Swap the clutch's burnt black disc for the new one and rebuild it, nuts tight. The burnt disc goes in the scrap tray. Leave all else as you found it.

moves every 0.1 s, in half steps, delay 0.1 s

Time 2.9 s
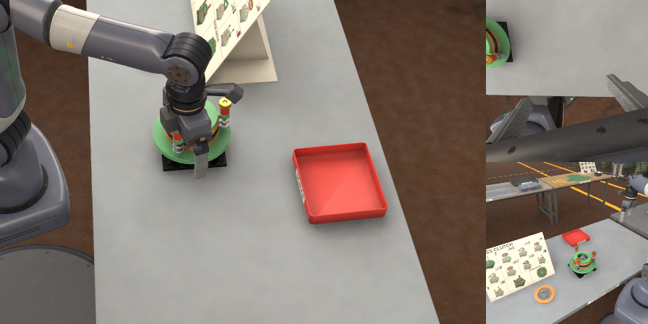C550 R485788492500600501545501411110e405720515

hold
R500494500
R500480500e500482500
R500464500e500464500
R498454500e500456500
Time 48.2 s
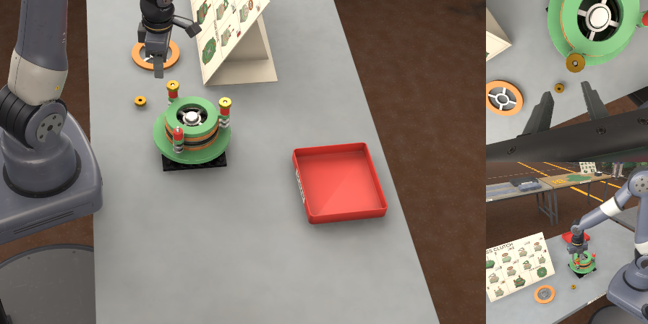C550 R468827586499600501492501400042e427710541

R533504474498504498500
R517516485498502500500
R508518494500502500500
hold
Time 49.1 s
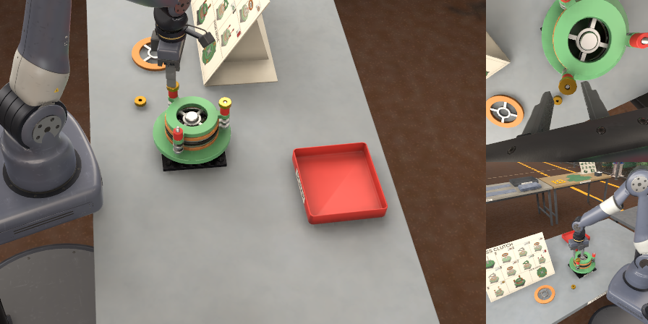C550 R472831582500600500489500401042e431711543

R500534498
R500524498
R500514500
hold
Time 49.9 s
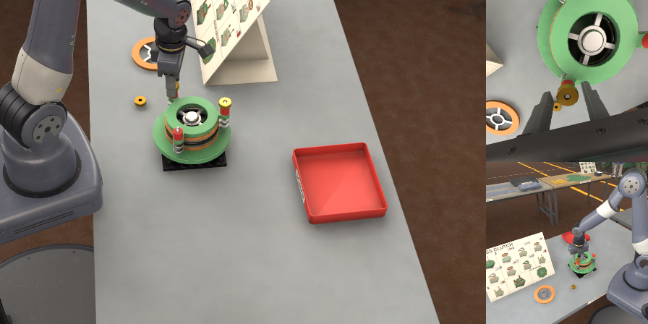C550 R472838583500600500489500401037e434713546

R500498498500500500468
hold
hold
R500498500500492500500
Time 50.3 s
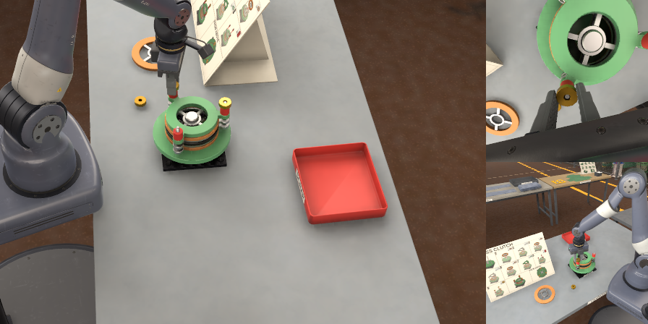C550 R472838582500600500489500401028e434713546

R500498500500454500500
R500498500500412500500
R500498498500392500500
R500498498500388500500
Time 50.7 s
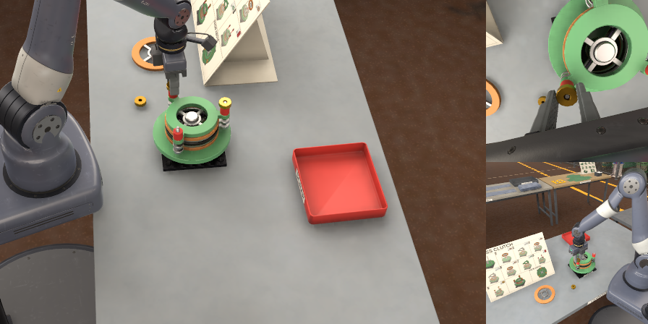C550 R472838583500600500551500414028e434713546

R500498498500388500500
R500498498500390500500
R500498498500388500500
R500498498498390500500
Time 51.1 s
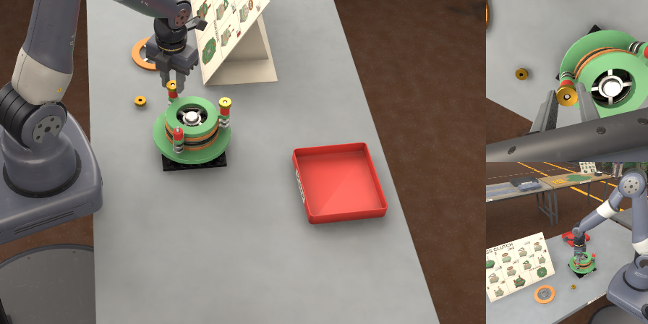C550 R472838583500600500596500471028e434713546

R500498498498390498500
R502498498500392498500
R502498498500392500500
R502498498500390500500
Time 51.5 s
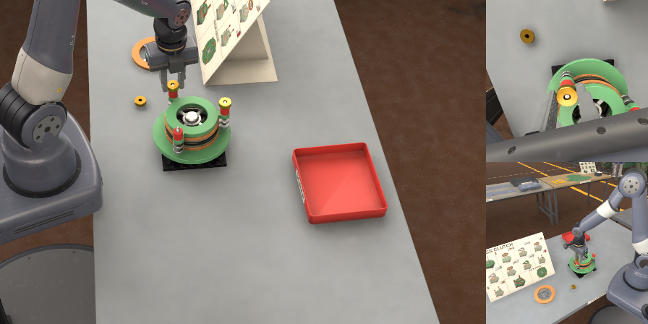C550 R472838583500600500586500551028e434713546

R502498498500390498500
R502498498498390498500
R502498498498388498500
R502498498500392500500
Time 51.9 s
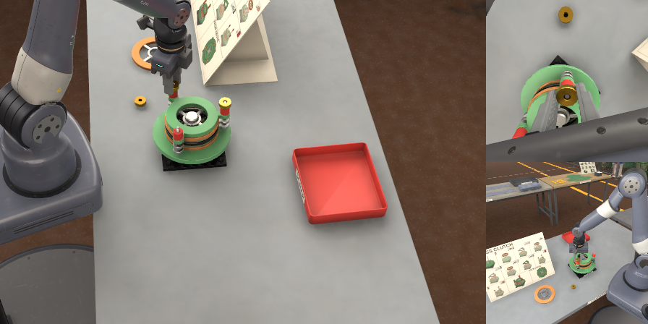C550 R472838582500600500520500598028e434713546

R502498498500390500500
R502498500500398498500
R502498500500438498500
R502498500500476498500
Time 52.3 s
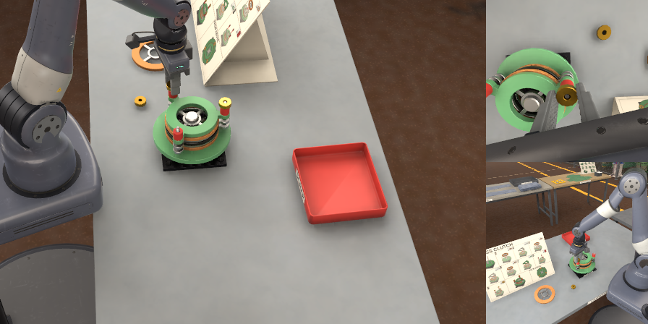C550 R472838582500600500453500589028e434713546

hold
hold
R502498500500502498510
hold
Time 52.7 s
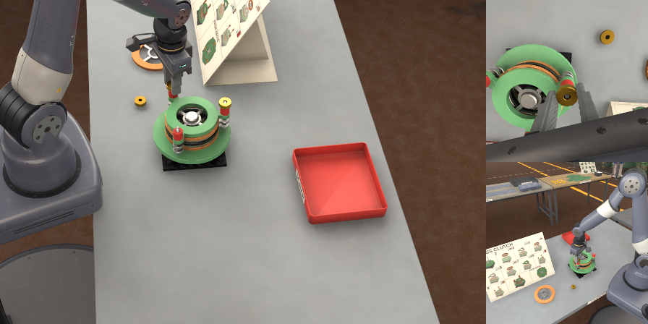C550 R472838583500600500452500588034e434713546

hold
hold
R500500498500508500500
R500500498500546500500
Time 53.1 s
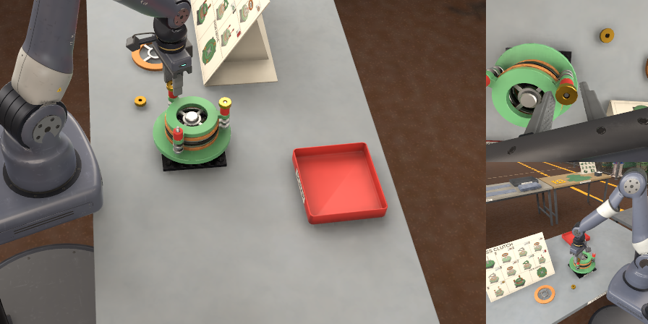C550 R472838583500600500454500589038e434713546

R500498498500586500500
R500498498500604500500
R500500498502606500500
R500500498502608500500
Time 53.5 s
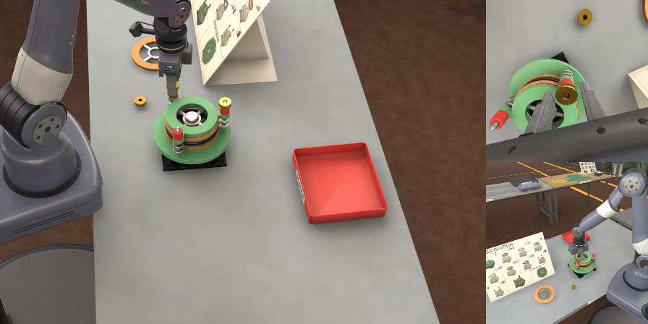C550 R472838583500600500525500597038e434713546

R500498498502606500500
R498498498500606500500
R498500498500608502500
R500500500502608500500
